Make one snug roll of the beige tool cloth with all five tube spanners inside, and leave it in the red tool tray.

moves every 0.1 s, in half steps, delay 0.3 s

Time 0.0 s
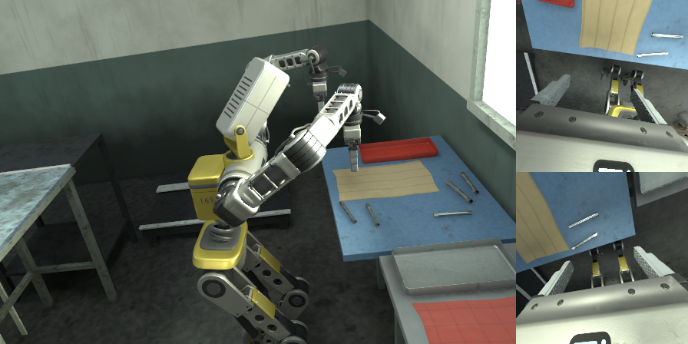C527 R551664560500600500487500401110e512620500 L539652640500600500487500401110e484616684

hold
B500500502
B500500507
B500500514
B500500521
B500500528
B501500535
R499500502 L499500502 B501500541
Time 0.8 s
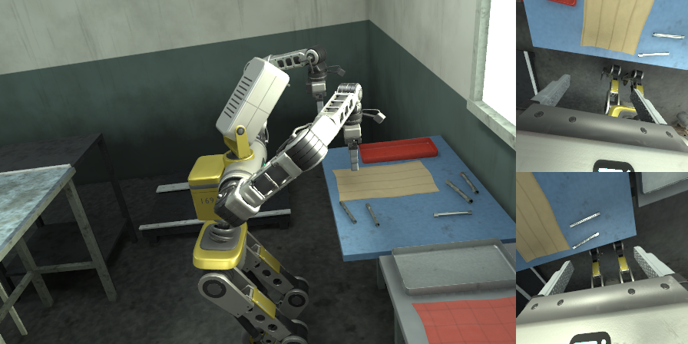C527 R552664563500600500490500401110e515620503 L537652643500600500490500400110e480616685

B501500547
B500500552
B500500558
L498500499 B501500563
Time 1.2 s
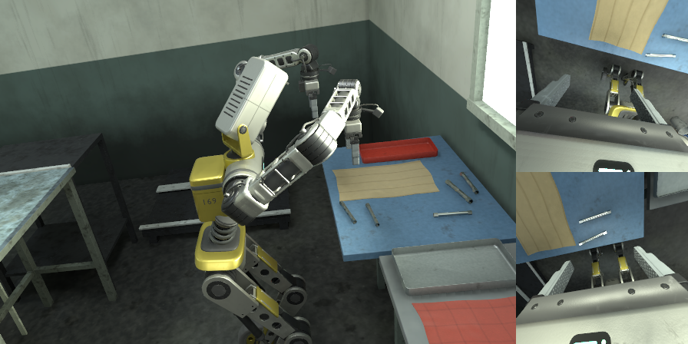C527 R553664574500600500501500400110e524620511 L530652652500600500501500400110e467616687

B501500568
B501500572
R499500502 B501500575
B501500578
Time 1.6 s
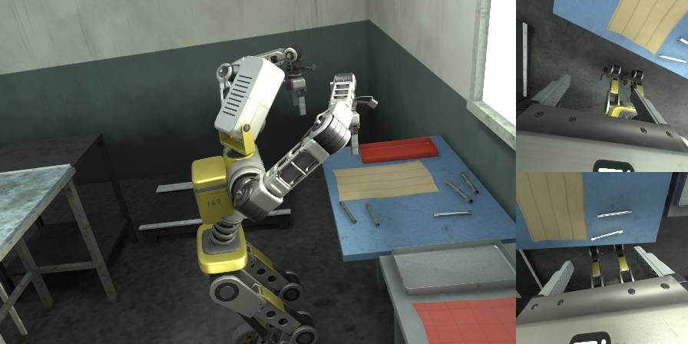C527 R552664592500600500519500402110e535620526 L515652665500600500519500402110e446616688

B500500581
B500500583
B501500584
B501500584
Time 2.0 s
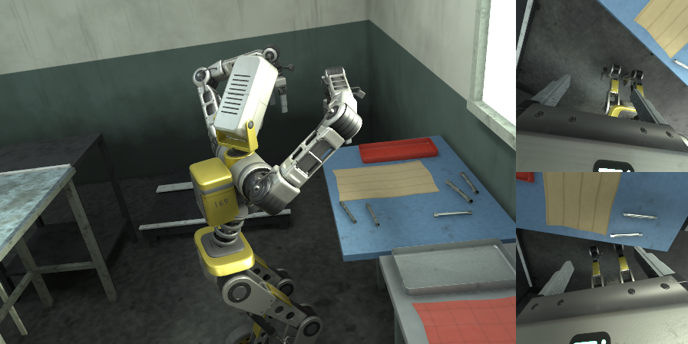C527 R547664615500600500541500409110e545620547 L494652677500600500541500409110e421616684

L499500502 B501500584
B501500584
B501500584
B501500582
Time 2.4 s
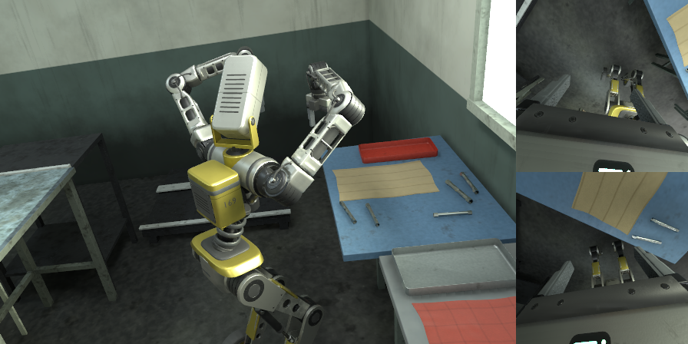C527 R533664640500600500565500424110e550620571 L464652684500600500565500424110e395616673

B501500579
B501500576
B501500573
B501500569
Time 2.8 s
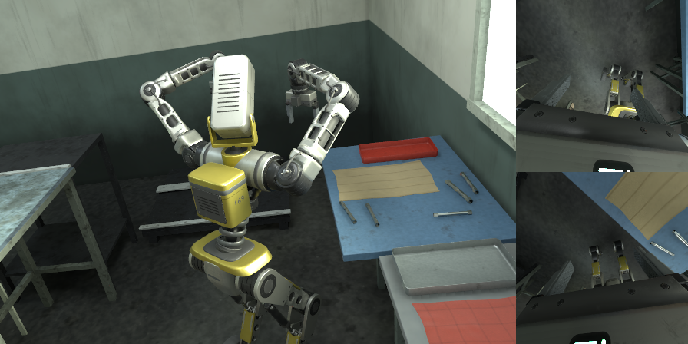C527 R517664656500600500580500440110e549620595 L441652685500600500580500440110e374616656

B501500565
L502500499 B501500560
B500500555
B500501550
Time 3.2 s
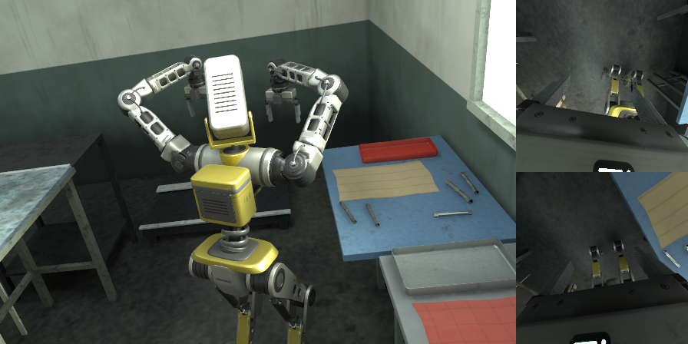C527 R497664669500600500592500461110e544620616 L416652679500600500592500461110e360616638

L500500500 B500500544
R502500501 B501500537
B501500530
B500500524
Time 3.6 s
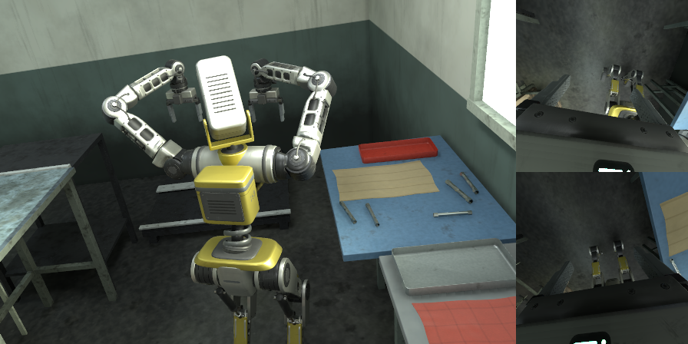C527 R484664675500600500597500474110e537620629 L403652673500600500597500474110e352616623

B500500517
R501500498 L502500501 B500500510
B502500503
R502500501 B510500500
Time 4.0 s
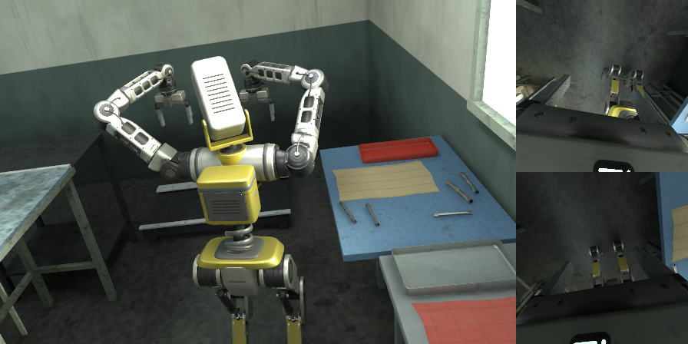C527 R476664677500600500598500482110e533620635 L395652668500600500598500483110e349616615

B523500500
B537500500
B548500500
B556500500
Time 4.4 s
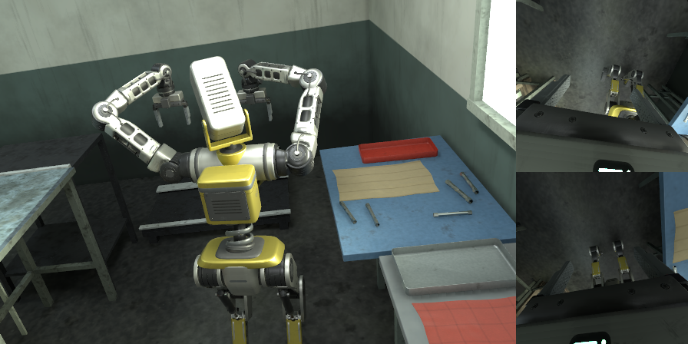C527 R475664679500600500599500483110e534620640 L394652670500600500599500484110e349616619

B561500500
B561500500
B558500500
B551500500
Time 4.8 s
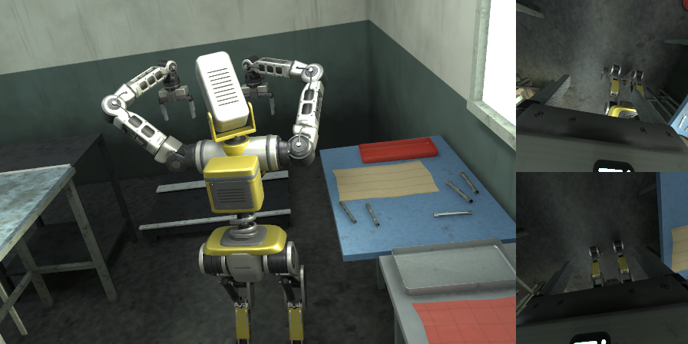C527 R480664704500600500599500483110e538620663 L399652695500600500599500484110e353616642

B541500500
B529500500
B515500500
B504500498
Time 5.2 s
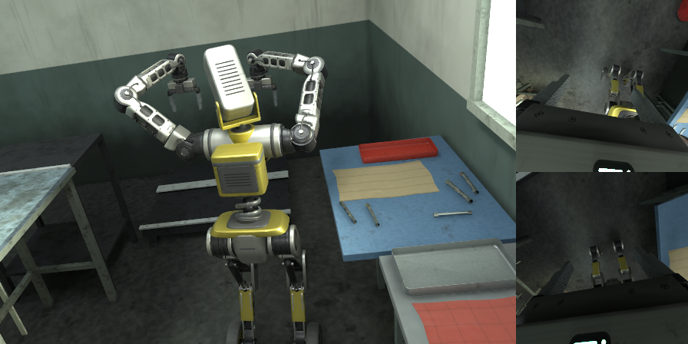C527 R483664725500600500599500483110e541620685 L402652716500600500599500484110e357616664

B500500493
B502500486
B506500478
L501500502 B509500471
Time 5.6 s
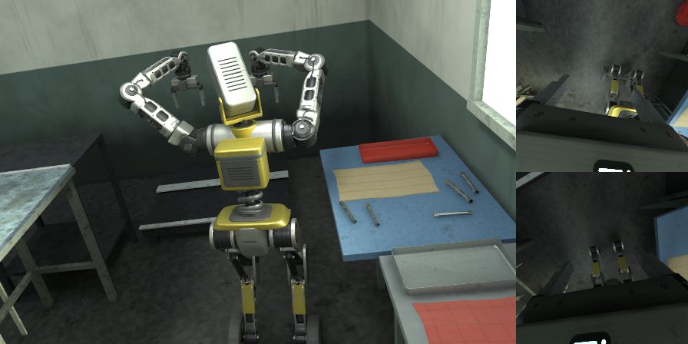C527 R484664731500600500599500483110e542620688 L403652721500600500599500483110e358616669

R502500501 B511500464
L502500501 B513499457
B514499451
B515499446
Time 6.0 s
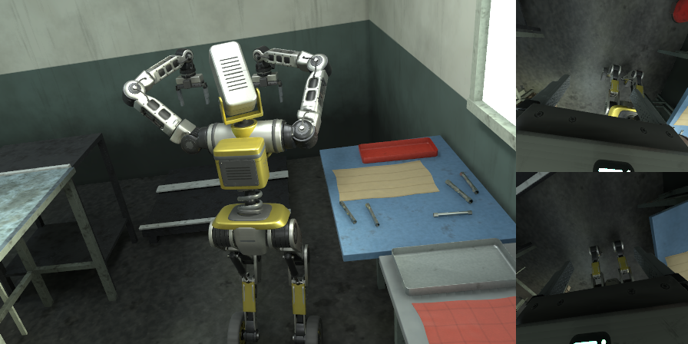C527 R492664731500600500597500476110e547620685 L410652728500600500597500476110e362616681

B517499440
R501500498 B519499435
B520499430
L502500501 B520499427
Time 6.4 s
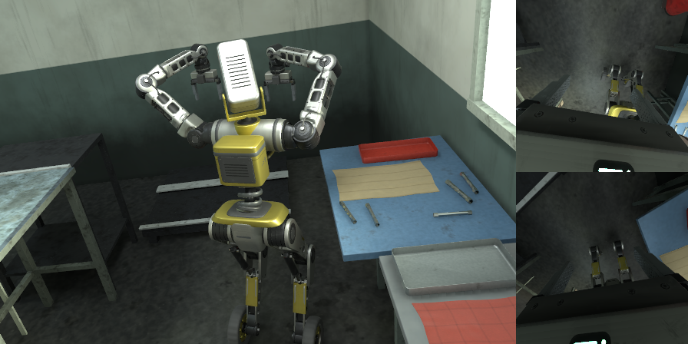C527 R508664732500600500592500461110e557620677 L427652741500600500592500462110e373616703

B521499423
B522498420
B523498418
B523498417
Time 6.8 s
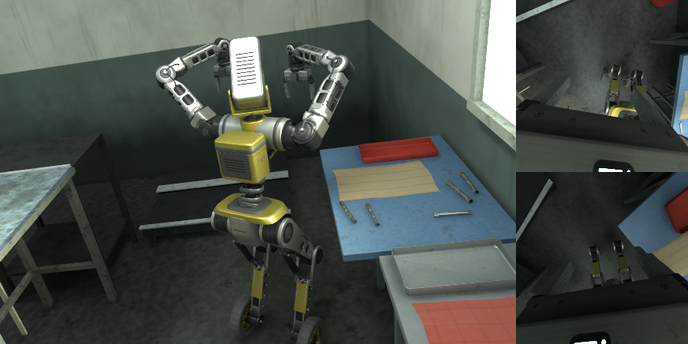C527 R534664727500600500580500440110e567620663 L458652756500600500580500440110e393616729

B523498416
B524498416
B524498416
B523499417
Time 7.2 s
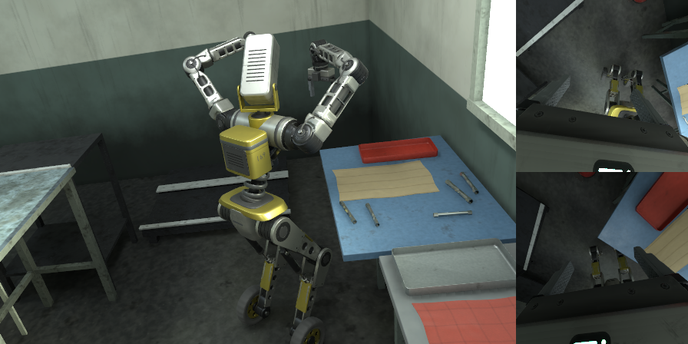C527 R558664716500600500563500422110e574620646 L492652763500600500563500422110e423615753

B522499419
B522498421
B521498424
B520499427
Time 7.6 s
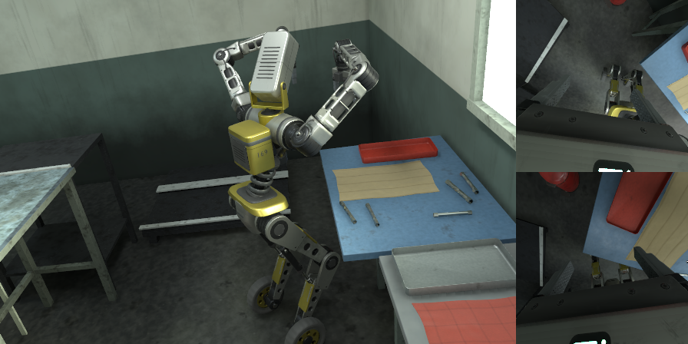C527 R579664699500600500541500409110e577620628 L526652761500600500541500409110e457615769

B519499431
B518499436
B517499441
B515499447
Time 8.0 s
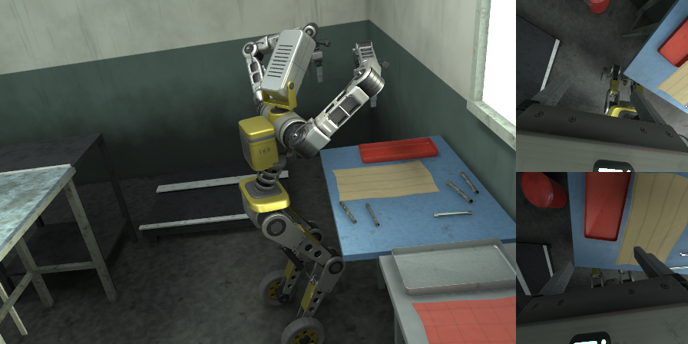C527 R592664682500600500523500403110e576620611 L552652753500600500523500403110e490615775

B513499453
B511500459
B510500465
R499500502 L499500502 B508500472
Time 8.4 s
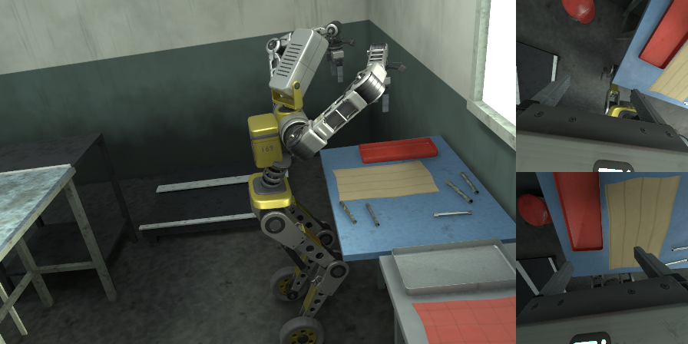C527 R601664666500600500506500400110e573620599 L574652743500600500506500400110e515615775

B506500480
L498500501 B504500487
R499500502 B502500494
hold
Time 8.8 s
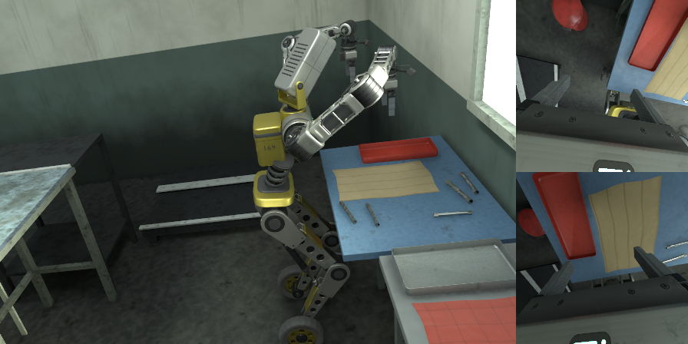C527 R604664656500600500496500400110e570620593 L585652735500600500496500400110e528616773

hold
hold
hold
R493510486500508500460
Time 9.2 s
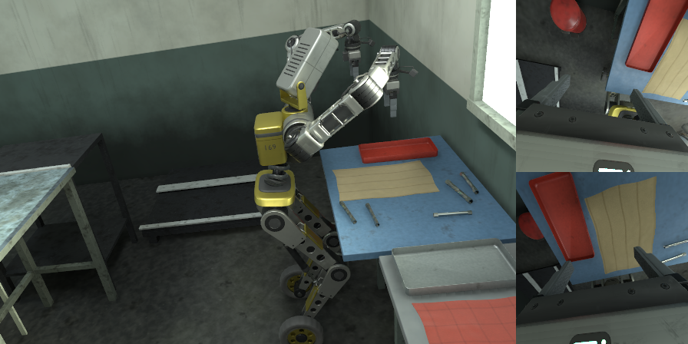C527 R605664655500600500494500400110e570620593 L587652734500600500494500400110e529616773

R484520467500518500460
R474534440500530500460
R465548419500540500468
R458556406500548500500e454512405
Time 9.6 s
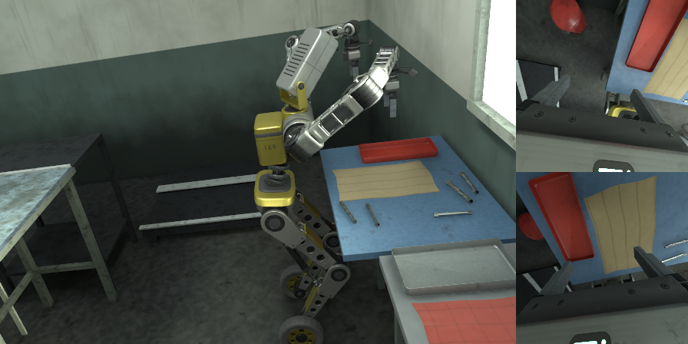C527 R603666651500600500488500401072e569621589 L587652734500600500494500400110e529616773

R455558402500552500500e444516405
R454560401500552500500e442526406
R454560401500552500500e439536410
R454560399499552502500e433544414
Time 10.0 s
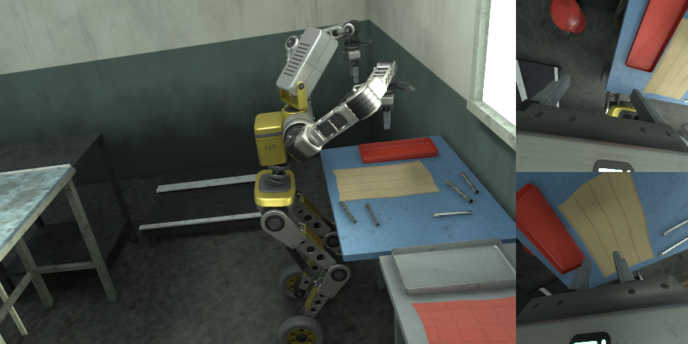C527 R596676635500600500460500408040e560624569 L587652734500600500494500400110e529616773

R454560399499552502500e426552421
R454560399499552502500
R455560402500552500500
R455560402498552499500
